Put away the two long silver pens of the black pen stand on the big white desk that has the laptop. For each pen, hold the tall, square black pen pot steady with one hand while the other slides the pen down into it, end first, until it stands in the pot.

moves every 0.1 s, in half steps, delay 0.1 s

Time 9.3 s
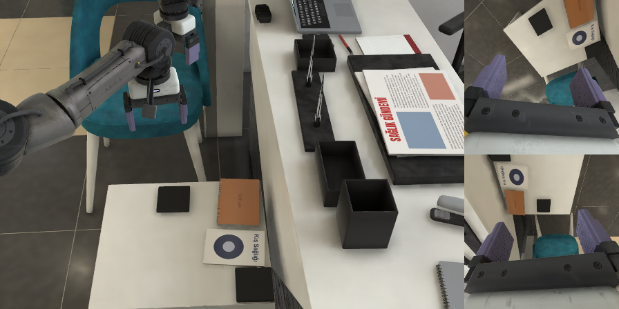C542 R464677468500600501403501476094e411635405 L466688551500600500580500439094e429639623

hold
B503500495
B512500483
B524501466
B536502450
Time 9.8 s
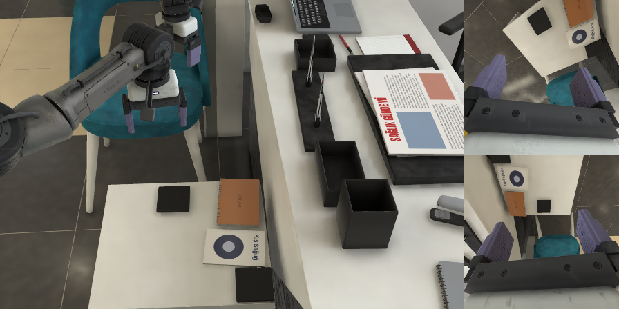C542 R465677463500600501402500481094e410635403 L471689546500600500577500436094e437639621

B544503438
B550505431
B551508428
B549510430
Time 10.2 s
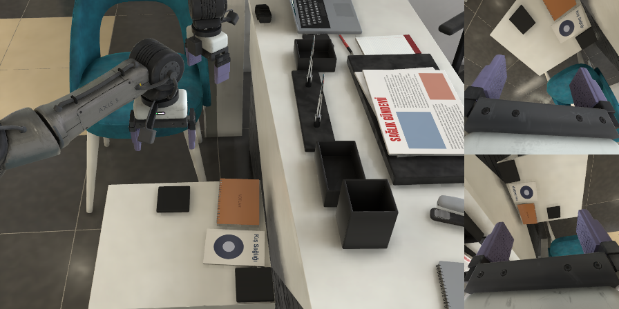C542 R471677446501600501400501500094e405635398 L492688527500600500563500423094e472639606

B543511436
B535511448
B524509463
B513505480
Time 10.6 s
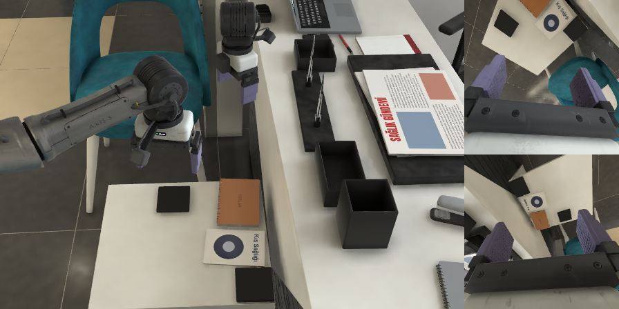C542 R473677434501600501401501515094e400635397 L507688511500600500551500414094e499639592

hold
hold
hold
hold
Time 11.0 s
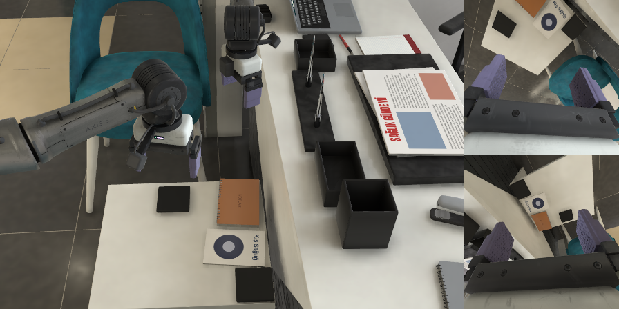C542 R472677434501600501401500516094e399635397 L507688510500600500550500413094e500639591

hold
hold
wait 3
Re502506499 Le503506500
R500498500 L500498500
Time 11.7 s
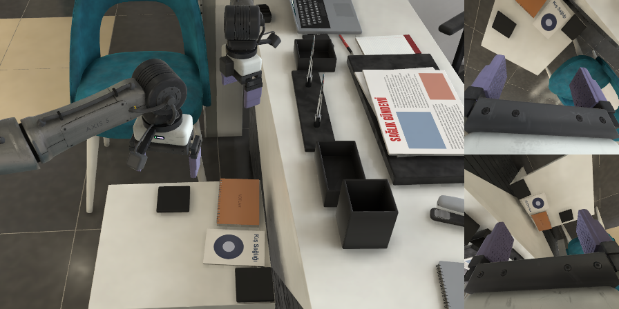C542 R473677434501600500401501516094e400636397 L507688509500600500550500413094e501639591

Re502512496 Le506512501
Re504514495 Le506514501
Re504520495 Le506520501
Re506518495 Le507518499
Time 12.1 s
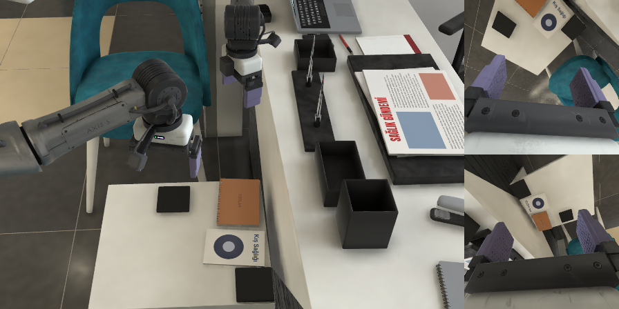C542 R473677434501600501401501516094e400639396 L507688509500600500550500413094e502642591

Re506522495 Le510518500
Re508524494 Le510520500
Re508526494 Le510524500
Re509526493 Le509526498
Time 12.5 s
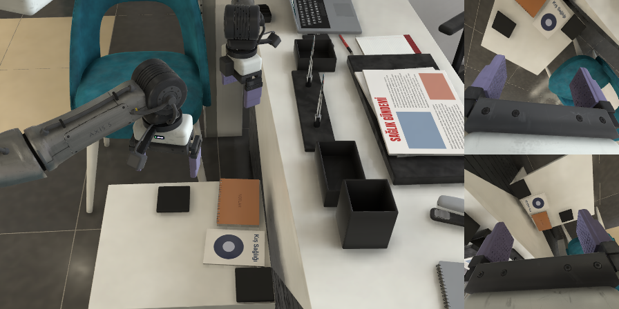C542 R473677434501600500401501516094e402643394 L507688510500600500550500413094e504646591

Re511528494 Le510526497
Re511530494 Le510526497
Re511530494 Le510528497
Re512530496 Le511528494
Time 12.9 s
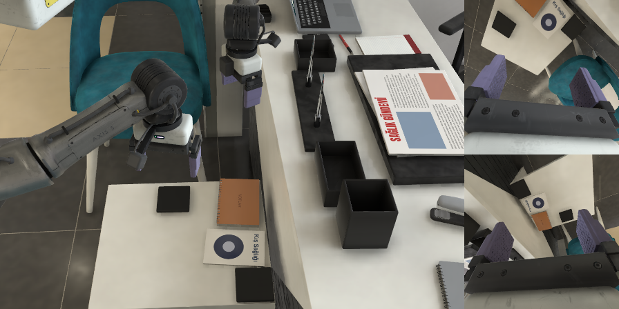C542 R473677434501600500401501516094e404649393 L507688509500600500550500413094e506652591

Re514530495 Le511526494
Re514530495 Le511526494
Re515530496 Le511526494
Re515530496 Le511526494
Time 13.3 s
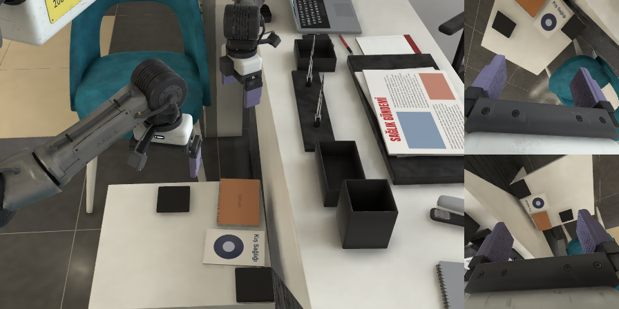C542 R473677434501600501401501516094e406655392 L507688510500600500550500413094e508657590

Re515530496 Le509526493
Re515530496 Le509524493
Re515526496 Le509524493
Re515520493 Le509524493
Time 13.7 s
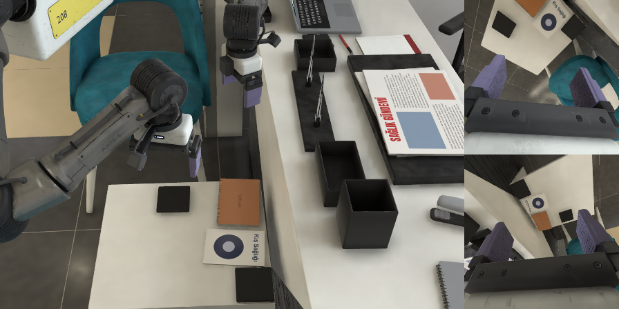C542 R473676434501600500401501516094e409661391 L507688510500600500550500413094e510662589

Re514512489 Le511524491
Re513508487 Le511524491
Re513508487 Le510524490
Re511508489 Le510524490
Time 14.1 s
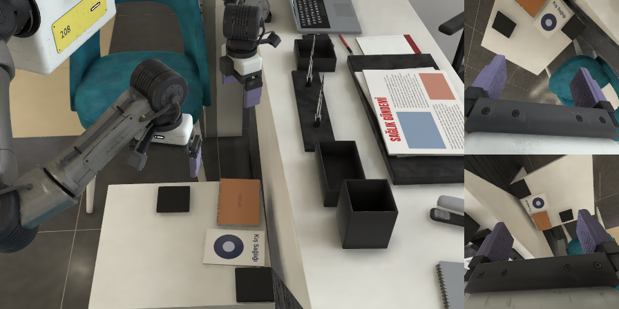C542 R473676434501600500401501516094e412664389 L507688509500600500550500413094e512667587

Re510508490 Le508522491
Re507506492 Le507518492
R500502500e505504494 Le505514494
Re504504495 L500502500e504512495
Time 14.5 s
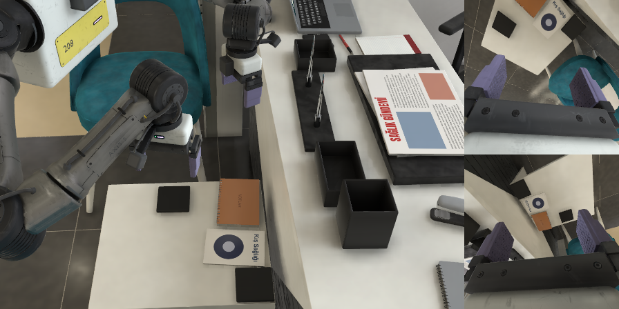C542 R473676434501600500401501516094e414665387 L507688509500600500550500413094e513671586

Re505504496 Le505510496
hold
hold
Re500500497 Le500504497
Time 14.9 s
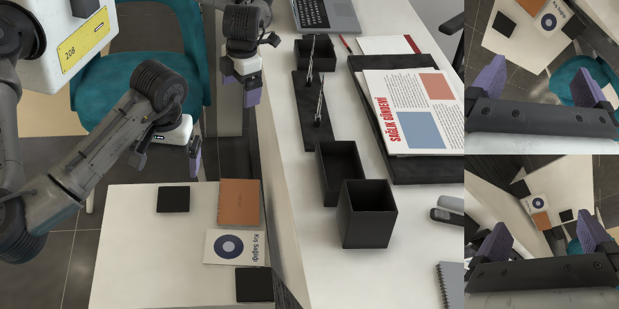C542 R473677434501600500401501516094e415665387 L507688510500600500550500413094e514672585

hold
hold
hold
hold
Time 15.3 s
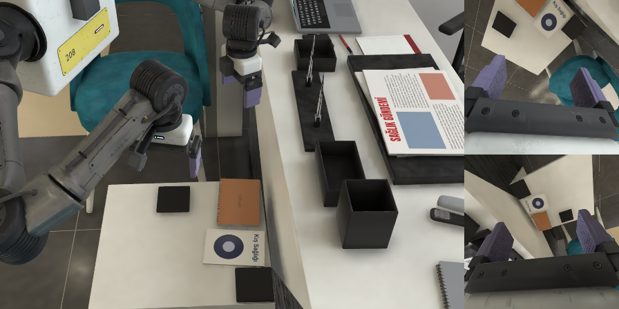C542 R473677434501600500401501516094e415665387 L507688509500600500550500413094e514673585

R510504500499494498464 L502502503500502500464e502492506
R520508500495488496500e511490501 L505502506500504497500e505482514
R537512502492480493500e518482501 L511500511501506494500e508476519
R550514502491474492500e525478503 L516500518501510494500e507474525
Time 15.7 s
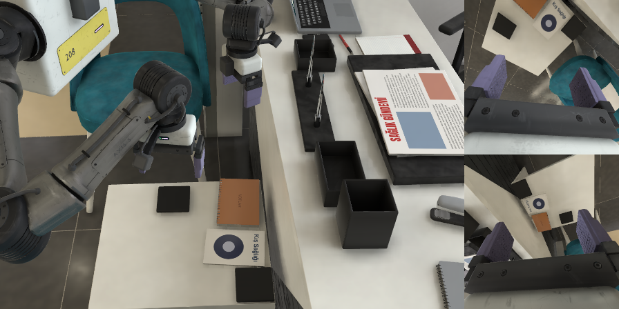C542 R476678434503600498400503508092e417663387 L508688511502600500548499412084e515670587

R558518503490468490500e528472503 L517500522501512492500e509468534
R562520502489466489500e530464502 L521500527500514490500e508458539
R564520504489466489500e530462502 L523502530501516489500e508456542
R564518504489466489500e532474508 L526502530501518489500e506454543
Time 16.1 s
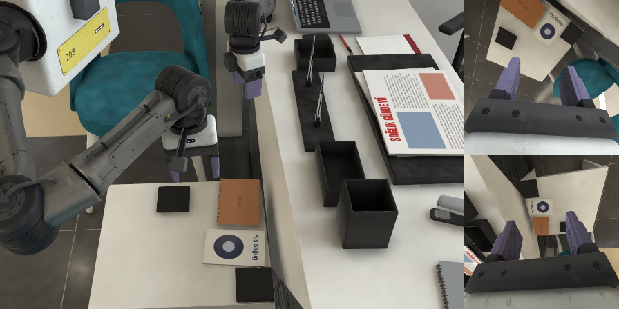C542 R489682434511599492402510485058e423657388 L512688516509600500538497408058e517662594

R564518504489464489500e533492513 L527502532501518489500e502454542
R564518504486464488500e531502517 L527502532501518489500e502458544
R564520504486466488500 L526504533501518489500e496472541
R564520504489466489500 L525506532500518487500
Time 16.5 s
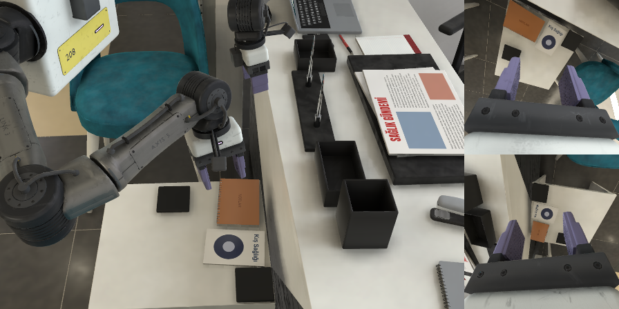C542 R502686435521597486410514460058e430656391 L518689522517599500526495403058e517654603

R564520504489466489500 L526506530501516489500
R564518504489464489500 L526508530501516489500
R564518504487464490500 L527508532503518488500
R562520505487466490500 L526508533502518486500
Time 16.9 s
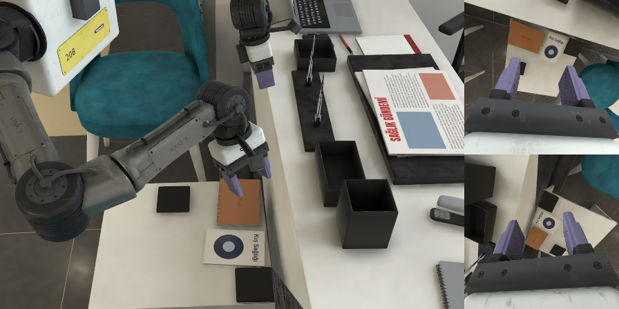C542 R515689436532594485424516437058e435658394 L523690529525597498513495401058e515654611

R562520505489466489500 L525508532500518487500
R563518506489466489500 L525510532501518489500
R563518506489466489500 L526512530501518489500
R563518506489464489500 L526514530501518489500
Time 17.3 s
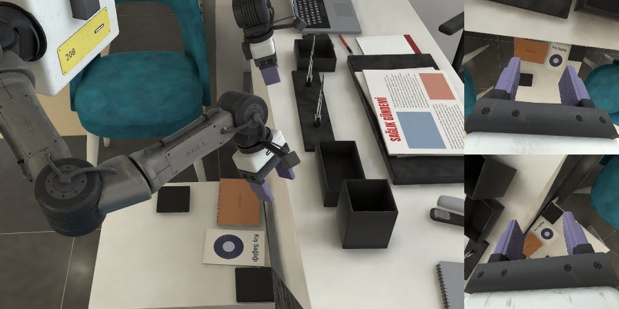C542 R528693437542590486442515420058e441659399 L528692535533594495500495400058e512653619

R562520505489464489500 L527514532500518487500
R562520505489466489500 L526514530500516487500
R563520506489466489500 L526514530502516486500
R563518506489466489500 L525514532503518488500
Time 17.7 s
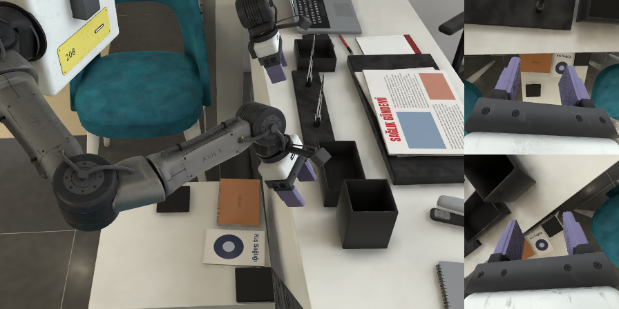C542 R541697438552585491465511407058e446661403 L534695541540591492487496401058e508654627

R563518506487464487500 L523516530501518489500
R563518506487466487500 L522516528500516490500
R559518507489468489500 L520514522501512492500
R553514507490470490500 L516510518501510492500
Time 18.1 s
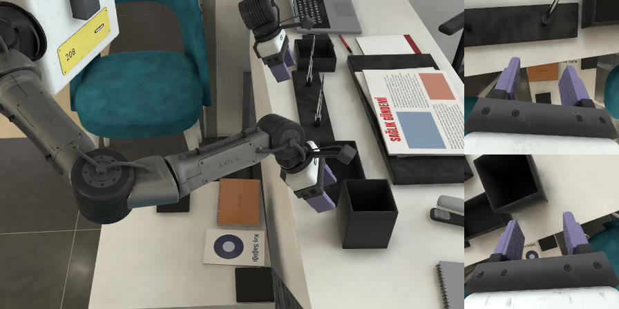C542 R554701439560580497489504401058e451663409 L538698547546588487476499403058e504654633

R542512505492476493500 L511508511501508494500
R530508502494484495500 L507506509500506497500
R515504503498492497500
hold
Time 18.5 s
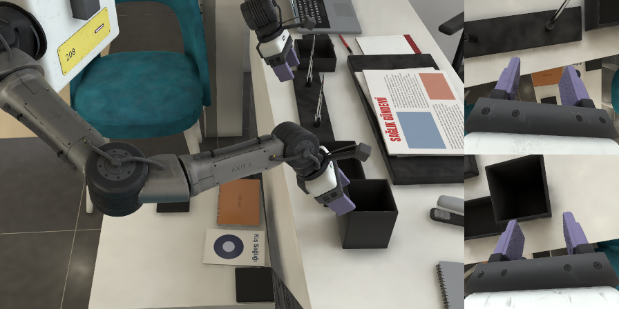C542 R561703440563578501502500400058e455663412 L540700549547587486472500404058e502655636

hold
hold
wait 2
L498500501
hold
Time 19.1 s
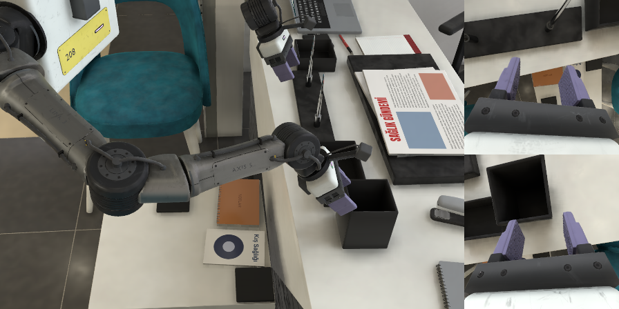C542 R561703440563578502502500400058e455663412 L540700549547587486472500404058e502655636

hold
hold
R513502497500500500470 L515498493499500496470
R529504495 L533498484497502490500
R549506492 L555496473495502484500
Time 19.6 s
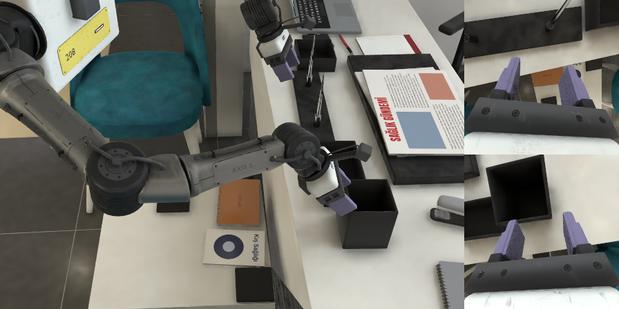C542 R562703440563578502502500400058e456663415 L542699548549586485472500404058e503655635

R561508488 L570494466494502482500
R557514489 L573494463494504479500
R547522492 L568496467495504481500
R532532495 L550502476495502486500
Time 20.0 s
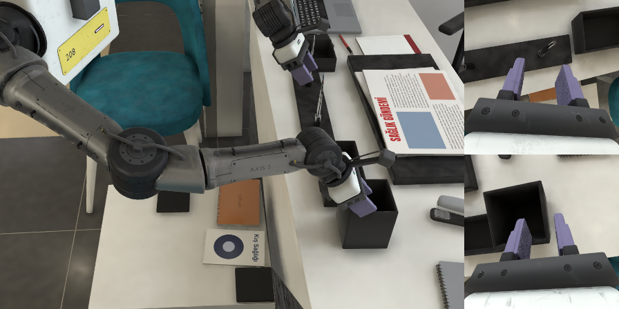C542 R574705438563578502503500400028e465663426 L555698542559578481469500405038e506658628

R523538500 L536508485
R516536501 L525512490
R513528500500500500472 L521512491502500499472
R507516499 L514508495
